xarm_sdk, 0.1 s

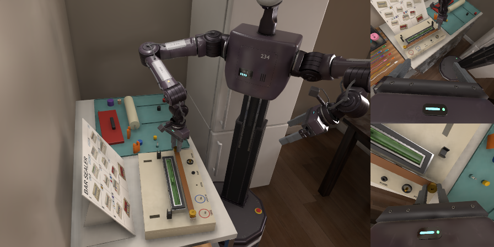R 398 -225 978, 0 0 -100, -32 -95 0, 25. L 469 218 1288, -2 -67 -74, -100 3 0, 110. Base. Camera 1320 236 1830, -75 -34 -57, -46 89 6
right.set_servo_cartesian([398.3, -225.0, 977.8, 180.0, 0.0, -18.9])
right.set_gripper_position(191)
left.set_servo_cartesian([468.6, 218.5, 1287.8, -180.0, -42.4, -91.8])
left.set_gripper_position(850)
base.move(0.0, 0.0, 0.0)

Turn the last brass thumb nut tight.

right.set_servo_cartesian([398.5, -225.0, 978.4, 180.0, 0.0, -18.9])
right.set_gripper_position(268)
left.set_servo_cartesian([468.9, 218.3, 1287.6, -179.9, -42.4, -91.8])
base.move(0.1, 0.1, 0.0)
